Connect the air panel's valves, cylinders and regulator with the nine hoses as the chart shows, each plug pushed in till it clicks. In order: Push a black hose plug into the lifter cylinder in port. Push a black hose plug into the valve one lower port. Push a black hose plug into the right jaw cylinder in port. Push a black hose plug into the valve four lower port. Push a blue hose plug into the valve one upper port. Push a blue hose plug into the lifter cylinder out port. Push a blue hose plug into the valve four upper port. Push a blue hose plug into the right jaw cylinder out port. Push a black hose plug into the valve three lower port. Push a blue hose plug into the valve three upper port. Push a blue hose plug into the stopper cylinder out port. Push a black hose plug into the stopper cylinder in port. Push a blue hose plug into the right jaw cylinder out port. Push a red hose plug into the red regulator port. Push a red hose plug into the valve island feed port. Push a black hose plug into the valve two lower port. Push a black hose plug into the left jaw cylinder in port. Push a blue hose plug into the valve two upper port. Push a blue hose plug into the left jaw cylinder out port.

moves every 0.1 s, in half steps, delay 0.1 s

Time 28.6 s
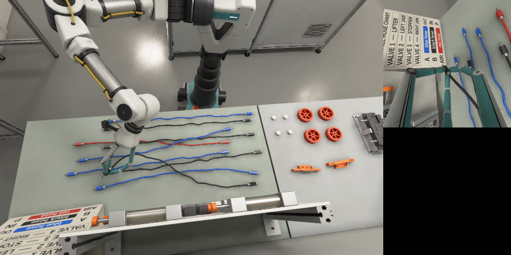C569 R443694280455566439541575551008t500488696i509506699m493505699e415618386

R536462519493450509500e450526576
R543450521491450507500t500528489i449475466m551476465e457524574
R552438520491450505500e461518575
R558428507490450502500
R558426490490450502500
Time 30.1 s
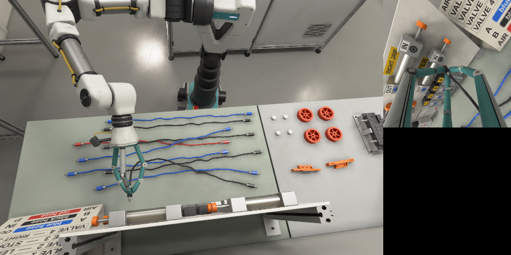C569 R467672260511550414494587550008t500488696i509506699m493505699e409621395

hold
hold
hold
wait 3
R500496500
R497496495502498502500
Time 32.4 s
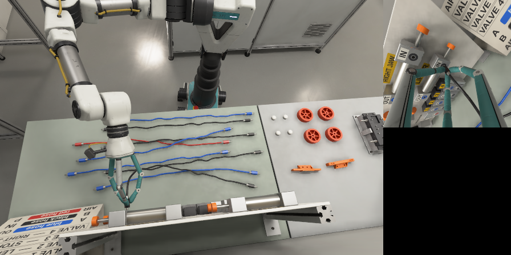C569 R466672252512551415493586551008t500488697i508507698m493506699e413620389

R505496482
R505494481
R506496477
R506496475
R506496475t500530485i454470470m546469469
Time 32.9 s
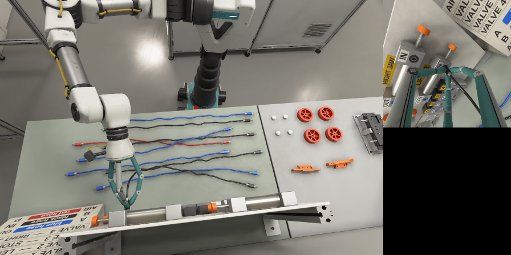C569 R467672250512552415493586551009t500490696i508509698m493508699e414619387

hold
hold
R504496484
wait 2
R503500492
R502502500
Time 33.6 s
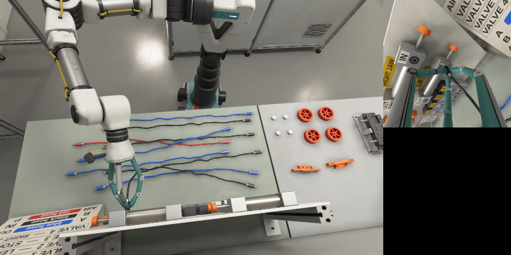C569 R467671250512552415493585551008t500492695i508509699m492508699e415618386

R501502506
R500500512
hold
R502498510t500531485i454472470m546473469
hold
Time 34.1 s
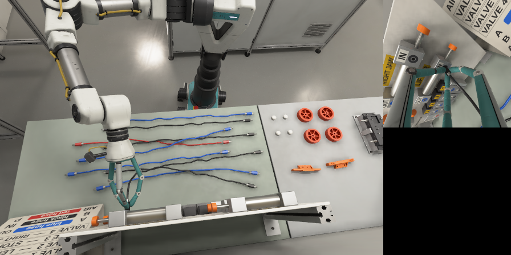C569 R467672250512551415492586551008t500490695i508507699m492505699e413619388

hold
hold
R501496504
hold
hold
hold
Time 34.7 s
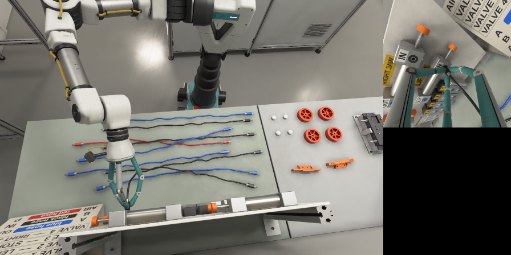C569 R467672250512551415493586551008t500490695i508507699m492506699e413619388

Rt500520492i471483485m530483484
Rt500503499i495497498m505497498
Rt500499500i501500500m499500500
Rt500499500i501501500m499501500
Rt500499500i501501500m499501500
Rt500498500i502501500
Rt500491501i508504500m493504499
Rt500489502i509503500m489506499
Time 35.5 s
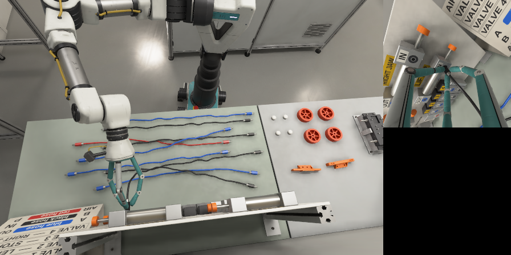C569 R466672251512551415493586551016t500485696i512509699m488507700e413619388

Rt500492502m492504500
Rt500497502
R502494510t500499502
R499490532
R497478560t500498501
